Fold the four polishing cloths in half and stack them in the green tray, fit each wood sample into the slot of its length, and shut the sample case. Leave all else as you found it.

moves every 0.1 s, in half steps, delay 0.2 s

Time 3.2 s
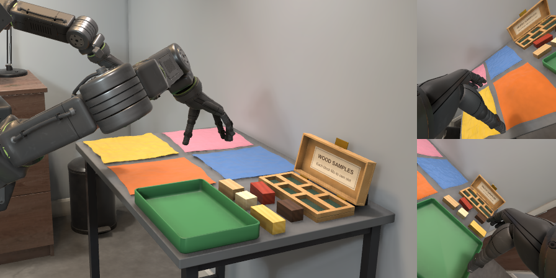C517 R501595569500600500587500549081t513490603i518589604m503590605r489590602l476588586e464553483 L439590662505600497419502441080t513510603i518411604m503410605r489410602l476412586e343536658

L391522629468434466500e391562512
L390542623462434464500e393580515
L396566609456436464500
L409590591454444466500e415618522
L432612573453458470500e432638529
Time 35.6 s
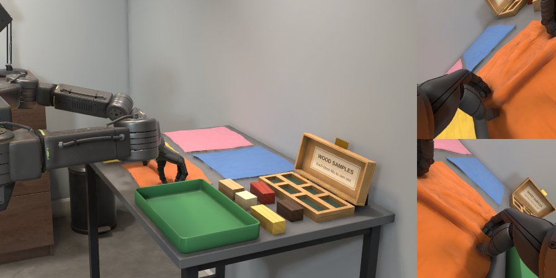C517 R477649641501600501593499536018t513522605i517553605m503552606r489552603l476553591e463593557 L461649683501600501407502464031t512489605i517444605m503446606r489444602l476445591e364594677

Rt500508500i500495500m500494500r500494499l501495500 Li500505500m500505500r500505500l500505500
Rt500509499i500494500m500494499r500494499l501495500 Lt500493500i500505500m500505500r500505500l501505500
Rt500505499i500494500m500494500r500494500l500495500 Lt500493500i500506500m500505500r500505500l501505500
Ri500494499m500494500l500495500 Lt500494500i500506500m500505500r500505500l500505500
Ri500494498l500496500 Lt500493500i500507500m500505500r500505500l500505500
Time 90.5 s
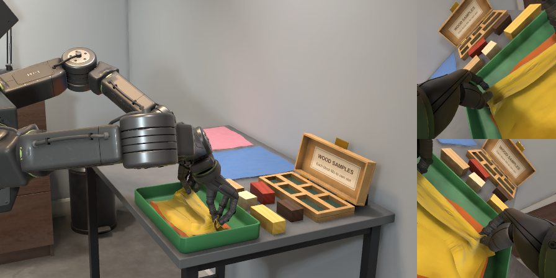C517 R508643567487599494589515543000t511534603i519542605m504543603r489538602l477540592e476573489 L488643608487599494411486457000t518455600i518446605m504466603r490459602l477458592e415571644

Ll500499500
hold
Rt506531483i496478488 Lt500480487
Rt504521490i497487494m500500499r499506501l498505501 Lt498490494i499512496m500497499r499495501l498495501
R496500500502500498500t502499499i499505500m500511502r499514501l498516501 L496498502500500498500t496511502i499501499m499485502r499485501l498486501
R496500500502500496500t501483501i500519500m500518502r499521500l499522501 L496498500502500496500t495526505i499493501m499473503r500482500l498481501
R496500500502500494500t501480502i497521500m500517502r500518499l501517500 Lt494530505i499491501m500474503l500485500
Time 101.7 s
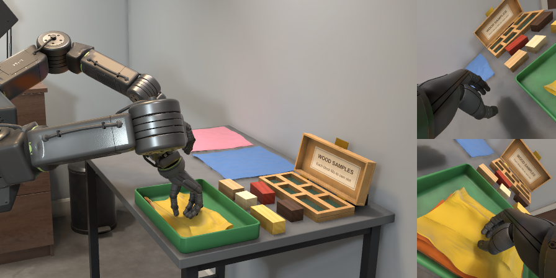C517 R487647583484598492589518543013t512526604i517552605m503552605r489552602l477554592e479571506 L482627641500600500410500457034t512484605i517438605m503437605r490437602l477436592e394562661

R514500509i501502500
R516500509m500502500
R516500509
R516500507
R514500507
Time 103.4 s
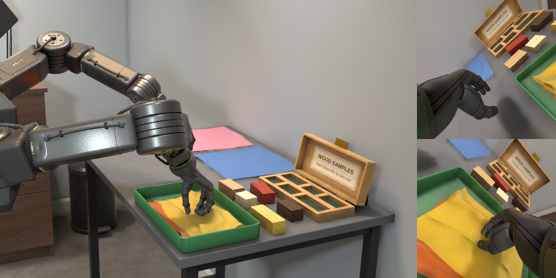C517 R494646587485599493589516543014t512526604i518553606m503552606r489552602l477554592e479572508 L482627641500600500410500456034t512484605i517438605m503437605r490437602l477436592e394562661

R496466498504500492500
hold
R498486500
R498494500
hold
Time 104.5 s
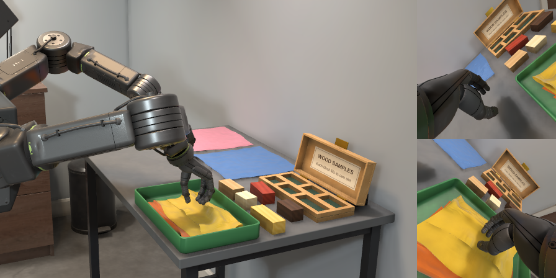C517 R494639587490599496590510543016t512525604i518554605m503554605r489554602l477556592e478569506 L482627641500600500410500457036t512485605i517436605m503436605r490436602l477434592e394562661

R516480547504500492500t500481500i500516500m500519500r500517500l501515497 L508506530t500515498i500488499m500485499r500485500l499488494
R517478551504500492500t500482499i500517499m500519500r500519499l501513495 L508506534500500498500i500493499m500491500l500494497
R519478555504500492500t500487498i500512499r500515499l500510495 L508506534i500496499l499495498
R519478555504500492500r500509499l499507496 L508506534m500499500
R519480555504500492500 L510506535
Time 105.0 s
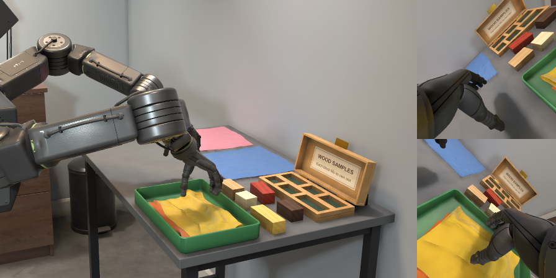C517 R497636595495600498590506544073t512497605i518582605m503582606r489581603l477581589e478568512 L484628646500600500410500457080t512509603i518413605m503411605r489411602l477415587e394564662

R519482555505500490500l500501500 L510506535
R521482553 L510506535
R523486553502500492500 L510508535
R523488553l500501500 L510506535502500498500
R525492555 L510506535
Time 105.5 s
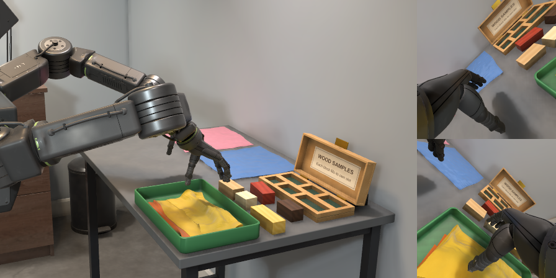C517 R502633605500600500590500544081t512490603i518589604m503589605r489590602l476588586e477568521 L486629653500600500410500457080t512510603i518411604m503410605r489410602l477414587e394567663

R525494553 L508506534
R526496549 L508506530
R522498543 L507506526
R518498535 L505504520
R513500525 L503502514
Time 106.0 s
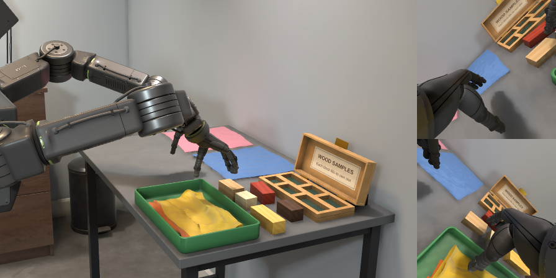C517 R506632615501600500590499544081t512490603i518589604m503589605r489590602l476587586e475570532 L488631659501600501410501457080t512510603i518411604m503410605r489410602l476413586e394569664

R507498514502500500500
hold
hold
hold
hold
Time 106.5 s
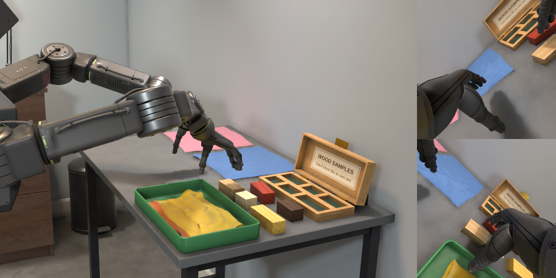C517 R510631621501600501590499544081t512490603i518589604m503589605r489590602l476587586e474572537 L490631663501600501410501457080t512510603i518411604m503410605r489410602l476413586e395571664

hold
hold
R498500496
hold
hold
R500498496
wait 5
B503502500
B511507500
L500500500 B522513500
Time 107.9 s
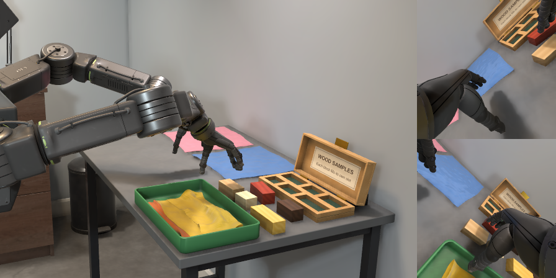C517 R510631621501600501590498544081t512490603i518589604m503589605r489590602l476587586e474572536 L490631663501600501410501457080t512510603i518411604m503410605r489410602l476413586e395571664

B532519500
B540523500
B546527500
B550530500
B552532500
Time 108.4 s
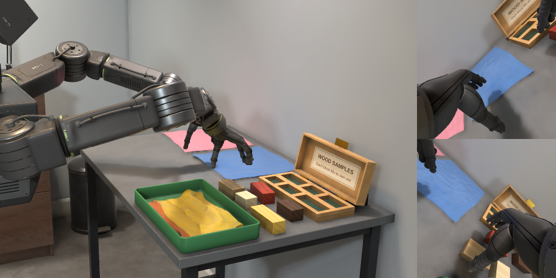C517 R519632636501600501590499544081t512490603i518589604m503589605r489590602l476587586e481572549 L499632678501600501410501457080t512510603i518411604m503410605r489410602l476413586e402571676

B552531500
B550529501
B545527501
B538523500
B530518499
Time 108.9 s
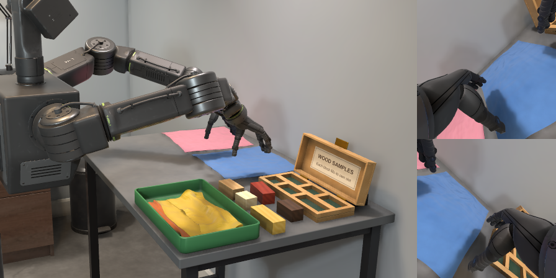C517 R534632663501600501590499544081t512490603i518589604m503589605r489590602l476587586e497572575 L514632705501600501410501456080t512510603i518411604m503410605r489410602l476413586e417571703

B520512500
B509506500
hold
hold
hold
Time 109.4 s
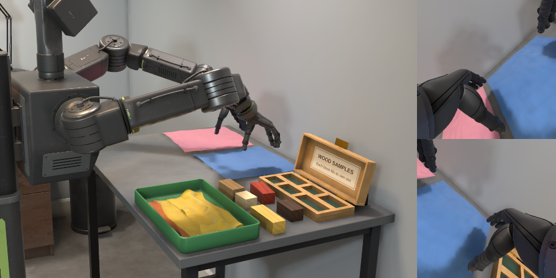C517 R540632674501600501590499544081t512490603i518589604m503589605r489590602l476587586e505572589 L520632716501600501410501457080t512510603i518411604m503410605r489410602l476413586e425570717

hold
hold
hold
hold
hold
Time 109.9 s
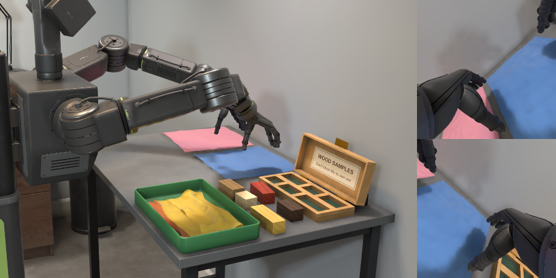C517 R540632674501600501590499544081t512490603i518589604m503589605r489590602l476587586e504572589 L520632716501600501410501457080t512510603i518411604m503410605r489410602l476413586e425571716

hold
hold
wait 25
R500504498 L500504498
R504510498 L504510496
R508522496 L508520496
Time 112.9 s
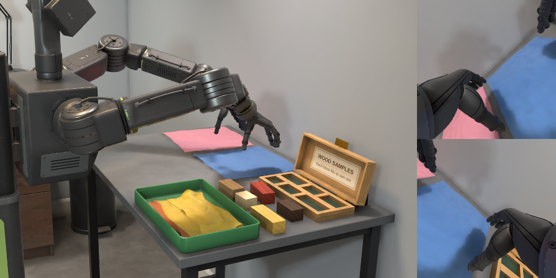C517 R540631674501600501590498544081t512490603i518589604m503589605r489590602l476587586e504572589 L520631716501600501410501457080t512510603i518411604m503410605r489410602l476413586e425571716

R512530497 L512530495
R516542495 L514540495
R516548495 L514548495
R512550495 L512550495
R508546496 L508546496
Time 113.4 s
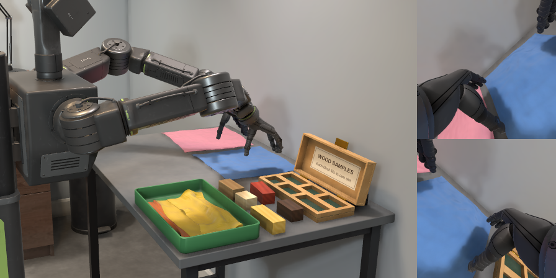C517 R542636673501600501590499544081t512490603i518589604m503589605r489590602l476587586e505575590 L522636715501600501410501457080t512510603i518411604m503410605r489410602l476413586e427573716

R502536498 L502538496
R500528498 L500528498
R498516498 L498516498
hold
hold
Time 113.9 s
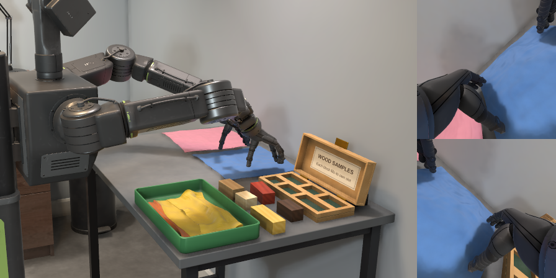C517 R544644673501600501590499544081t512490603i518589604m503589605r489590602l476587586e505579591 L524644715501600501410501457080t512510603i518411604m503410605r489410602l476413586e430578715

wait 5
R498500498 L498500498
R498504498 L498504498
R498510498 L498510498
R500512498 L498512498
R500514498 L500514498
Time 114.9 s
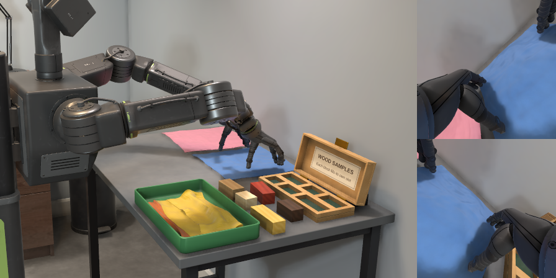C517 R544646673501600501590498544081t512490603i518589604m503589605r489590602l476587586e505580591 L524646715501600501410501457080t512510603i518411604m503410605r489410602l476413586e430579715

R500514500 L500514498500500498500e508506494
R498514500 L500514498
R498514498500502500500 L498514498
R498514498 L498512500
L498510500
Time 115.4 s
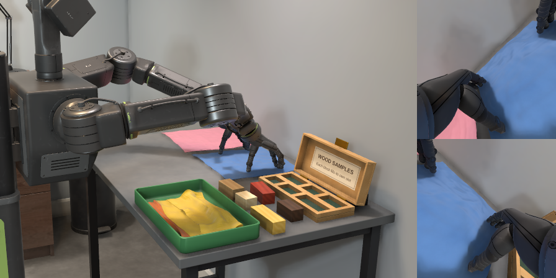C517 R544648673501600501590498544081t512490603i518589604m503589605r489590602l476587586e505582591 L524649715501600501410502457080t512510603i518411604m503410605r489410602l476413586e431580714

R498508498
R500498498 L498498498
Rt501499500
Lt501500500m500501501
R498500498
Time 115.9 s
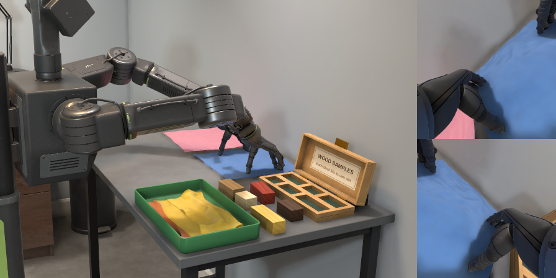C517 R544649673501600501590498543081t512490603i518589604m504590605r489590602l476587586e505583592 L524649715502600501410502457080t512510603i518411604m503410605r489410602l476413586e431580714

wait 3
L498500500
L498502500
hold
R498502498 Lm500502500
Rm499500501 L498504498
Rt500501500 Lt499500500m499502500
hold
R500504498
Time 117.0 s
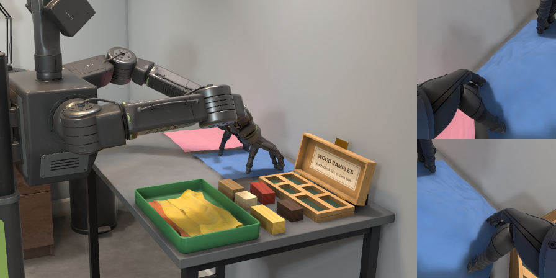C517 R544649673501600501590498543081t513489603i518589604m504590605r489590602l476587586e505582592 L524649715502600501410502457080t513510603i518411604m504410605r489410602l476413586e431580714

Rt500501500
Rt500502500
hold
Rt500503501 Lt500500499
hold
Rm500499500 Lm500503501
Rt500503501i500499500r500499500l500499501 Lt500497501i500501500l500501501
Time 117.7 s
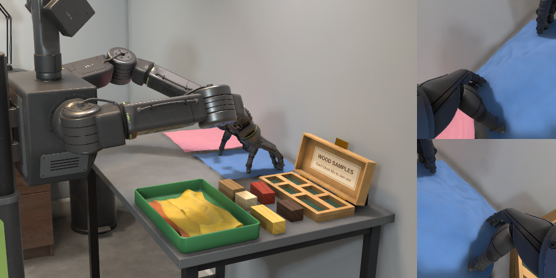C517 R544649673502600501590498543081t513491603i518589604m503590606r489590602l476587586e505583592 L524649715502600501410502457080t513510603i518411604m503409605r489410602l476413586e431580714

Rt500511502i500492501m500495499r500494500l500496502 Lt500487503i500505501m500506500r500505500l500504502
Rt500510502m500495500
Rt500510501i500493500r500495500 Lt500489502i500508501
Rt500504501i500495500m500494500r500494500 Lt500495501m500506500r500504500
Ri500495500r500494500 Lt500497501i500505500m500506501r500504500
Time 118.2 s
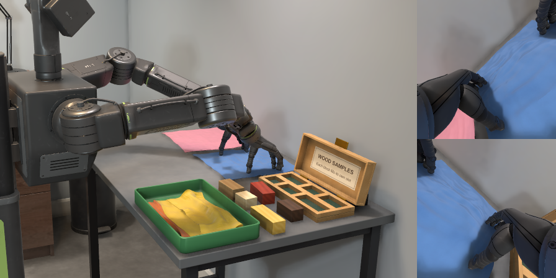C517 R544649673501600501590499543078t513493604i518581605m503587605r489585602l476583588e505583592 L523649715502600501410502457079t513506604i518415605m503413605r490415602l476417588e431580714

Ri500494500r500494500l500498501 Li500504500m500506501r500504500l500497498
Ri500494500m500494500r500494500l500494503 Li500505500m500506501r500504500
Ri500494500m500494500r500494500l501489503 Li500505500r500504500
Ri500494500m500494500r500494500l501488503 Lt500497501i500505500r500504500
Ri500494500m500494500r500495500l500498501 Li500505500r500504500l500499500
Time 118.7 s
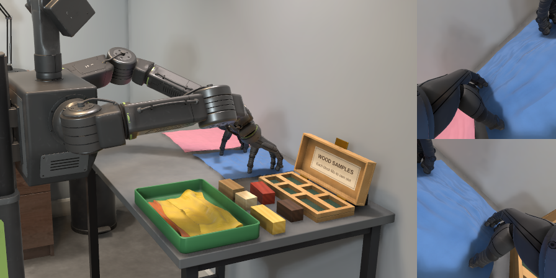C517 R544649673501600501590499543071t513495604i518574605m504582605r490576602l476580590e505583592 L524649715502600501410502457074t513507604i517423605m503416605r490420602l476415587e431580714

Ri500494500m500494500r500495500l500497500 Li500505500r500504500
Ri500494500m500494500r500495500l500496500 Lt500498500i500505500m500505500r500504500l500498499
Rm500495500r500495500l500496500 Li500505500m500501500r500504500
Ri500494500m500495500r500495500l500496500 Li500505500r500504500
Rm500495500r500495500l500496500 Lt500498501r500505500
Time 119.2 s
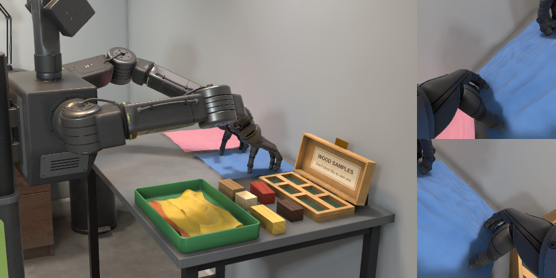C517 R544649673501600501590499543065t513495604i518570605m504575605r490568602l477569592e505583592 L524649715502600501410502457070t513507604i517429605m503417605r490426602l476413586e431580714

R498504498r500495500 Lr500505500
Ri500495500m500495500r500495500l500496500 Li500505500r500505500
Rr500495500l500496500 Li500505500r500505500
Ri500495500m500496500r500495500 Li500505500r500505500
Rm500496500r500495500l500496500 Lt500499500r500505500
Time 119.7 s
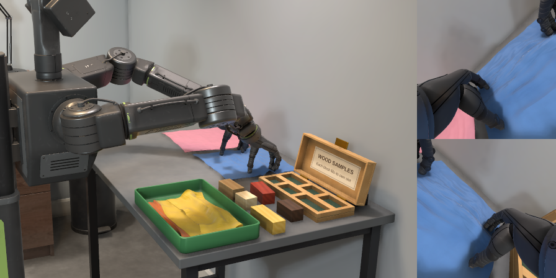C517 R544649673501600501590498543062t513495604i518568605m504570605r490561602l477565592e505583592 L524649715502600501410502457069t513506604i517432605m503417605r490433602l476412585e431580714

Rm500496500r500495500l500496500 Lr500506500
Ri500498500m500496500r500495500l500495500 Li500505500r500506500
Ri499500500m500496501r500495500l500495500 Lr500506500
Rm500496501r500495500l500495500 Lr500506500
Rm500496500r500495500l500495500 Lr500506500
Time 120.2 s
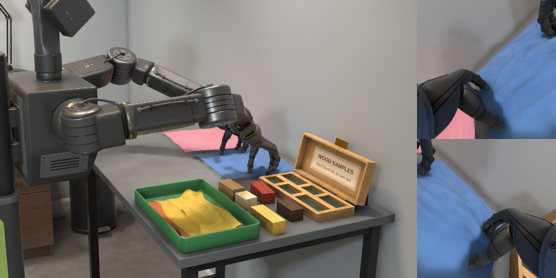C517 R544649673501600501590498543059t513495604i518568605m504564605r490554602l477558592e505583592 L524649715502600501410502457069t512507604i517433606m503417605r490441602l476412585e431580714

Rm500495500r500495500l500494500 Lr500506500
Rt500503501i500499500m500499500r500505501l500503500 Li500502499r500506500
Rt500508502i500497500m500498500r500512500l500510500 Lt500493501i500503499m500502500r500483500
Rt500513502i500494500m500497499 Lt500488502i500505499m500503500
Rt500513501 Lt500486502i500506499m500504500l500501501
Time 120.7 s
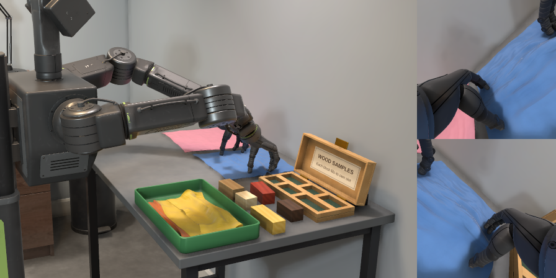C517 R544649673502600501590498543058t513495604i517568605m504563605r490550603l477553592e505582592 L524649715502600501410502457069t513507604i517433605m503417605r490450603l476412585e431580714

Li500505500r500494499
Rt500511501m500498500r500499500l500499500 Lt500487501i500503500m500504500r500499499
Rt500511500i500497499m500498500 Li500503500r500501500
Rm500498500r500498500l500498500 Lt501488501m500503500
Lt501488501i500502500m500503501r500502500
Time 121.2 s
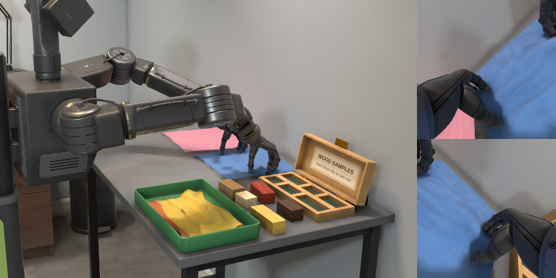C517 R543649673501600501590499543049t512500605i517563605m504560605r490560602l477562592e505583592 L523649714502600501410502457060t512503605i517439605m503420605r490432602l476413586e431580714

Rt501511500i500498500m500498500r500498500l500498500 Li500502500r500502500
Rt501511500i500498500m500498500l500498500 Lm500503500
Rt501512500m500498500r500498500l500498500 Lt501489500
Rt501512500i500497500m500497500r500498500l500497500 Lr500501500
Rt501513500i500497500m500496500r500497500l500497500 Lt501489500i500501500m500503500
Ri500497500r500497500l500497500 Lt501488500i500502500m500503500r500502500
Rt501513500i500496500m500496500r500496500l500497500 Lr500502500
Rt501513500l501497500 Lt501488500i500502500m500504500r500503500
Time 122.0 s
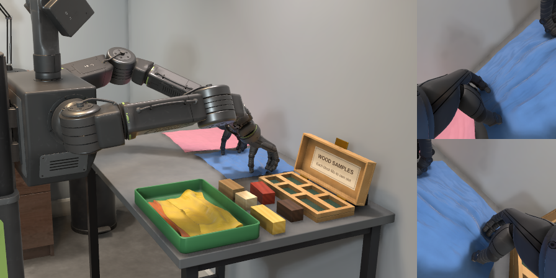C517 R543649673501600501590499543040t512503605i517558605m504555605r490555602l476556592e505583592 L523649714501600500410501457053t512499605i517443604m503424605r490435602l476413586e431580714

Rt501513499i500497499m500497499r500497500l501497500 Lt501488500i500502500
Rt501514499i500497499m500497499r500497500l500497500 Lt501488500i500502500m500504500r500502500
Rt501514499i500496500m500496500r500497500l500496500 Lt501488500i500502500r500502500
Rt501513499m500496500r500497500l500496500 Lt501488500i500502500m500503500r500502500
Rt501514499i500497500m500496500r500496500l500496500 L502506502t501487500i500502500m500503500r500502500
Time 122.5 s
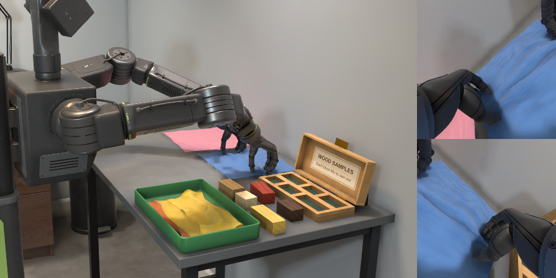C517 R543649673501600501590499543031t513508604i517553604m504550604r490550602l477552592e505583592 L523649714501600500410501457047t512496605i517446604m503427605r490438602l476413586e431580714

Rt501514499i500496500m500496500r500496500l500496500 Lm500503500r500502500
Rt501514499m500496500r500496500l500496500 Li500502500m500503500
Rt501513498i500496499r500496500 Lt501487500m500503500r500502500
Rt501514498i500496499m500496499r500496500l500496499 Lt501487499
Rt501513498i500496499m500496499r500496500l500496499 Li500501499m500502500
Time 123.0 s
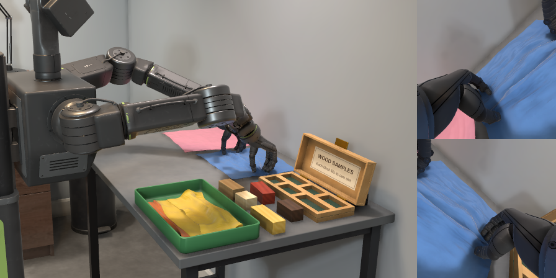C517 R543649673501600501590499543020t513513604i517548604m504544604r490545602l477546592e505583592 L523649714501600500410501457043t512495605i517448605m503430605r490441602l476413586e431580714

Li500501499m500502500r500501500
Rt501510498i500497500m500497500r500497500l500498500 Lt501488499i500502500m500503500r500502500
Rt500510498i500497500m500497500l500498500 Lt501488499i500502500m500504500r500503500
Rt500510498i500497500m500497500 Li500503500
Ri500497500m500497500 Lt501488499m500504499r500502500
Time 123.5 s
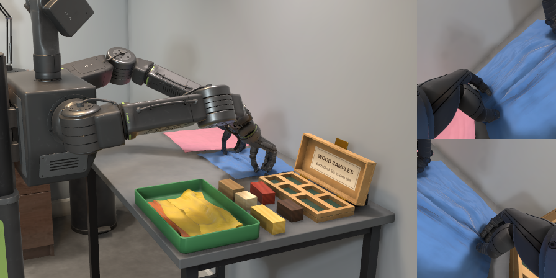C517 R543649673501600501590499543007t513521604i517543603m504539604r489540602l476541591e505583592 L523649715501600500410501457037t513491604i517450604m504431605r490443602l476413586e431580714

Ri500497500m500497500 Li500502500r500502500
Rt501508499i500497500 Lt501488499i500502500m500504500
Rt501509498i500497499 Lr500502500
Ri500497499 Lt501488499i500502500m500502500
Ri500497499 Lt501488499i500503500m500502500r500502500
